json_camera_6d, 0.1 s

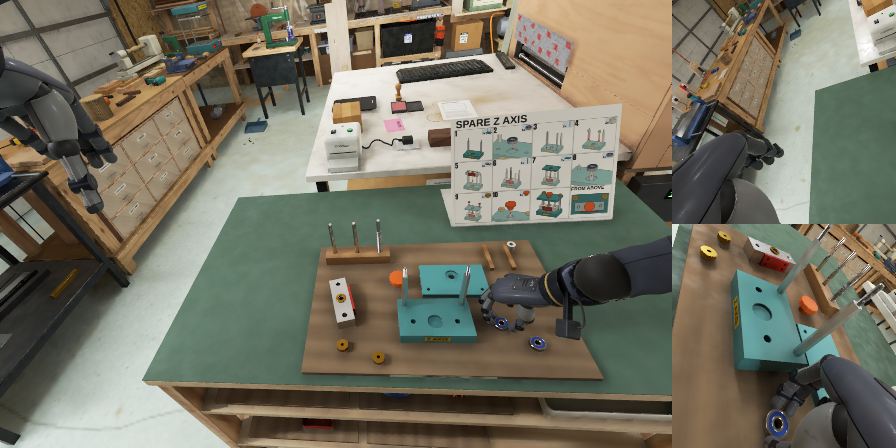R 346 202 653, 13 75 64, -76 -34 55, 25, tips 15 25 124, 24 65 125, 6 65 125, -10 40 66, -21 39 60. L -265 -54 349, 13 75 64, 44 54 -72, 96, tips 15 12 123, 21 -106 124, 4 -106 125, -13 -107 122, -28 -104 102. Base. Camera 646, -13 -75 -64
{"right": {"position": [0.346, 0.202, 0.653], "rotation": [-0.631, 0.565, -0.532, -0.764, -0.335, 0.551], "gripper": 0.025, "thumb": [0.015, 0.025, 0.124], "index": [0.024, 0.065, 0.125], "middle": [0.006, 0.065, 0.125], "ring": [-0.010, 0.040, 0.066], "little": [-0.021, 0.039, 0.060]}, "left": {"position": [-0.265, -0.054, 0.349], "rotation": [0.889, -0.378, 0.258, 0.438, 0.538, -0.720], "gripper": 0.096, "thumb": [0.015, 0.012, 0.123], "index": [0.021, -0.106, 0.124], "middle": [0.004, -0.106, 0.125], "ring": [-0.013, -0.107, 0.122], "little": [-0.028, -0.104, 0.102]}, "base": [0.000, 0.000, 0.000]}

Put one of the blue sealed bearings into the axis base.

{"right": {"position": [0.346, 0.203, 0.653], "rotation": [-0.631, 0.565, -0.532, -0.764, -0.335, 0.551], "gripper": 0.011, "thumb": [0.015, 0.026, 0.124], "index": [0.023, 0.064, 0.125], "middle": [0.006, 0.063, 0.125], "ring": [-0.010, 0.041, 0.066], "little": [-0.021, 0.039, 0.060]}, "left": {"position": [-0.265, -0.054, 0.349], "rotation": [0.889, -0.378, 0.258, 0.438, 0.538, -0.720], "gripper": 0.096, "thumb": [0.015, 0.012, 0.123], "index": [0.021, -0.106, 0.124], "middle": [0.004, -0.106, 0.125], "ring": [-0.013, -0.107, 0.122], "little": [-0.028, -0.104, 0.102]}, "base": [0.000, 0.000, 0.000]}
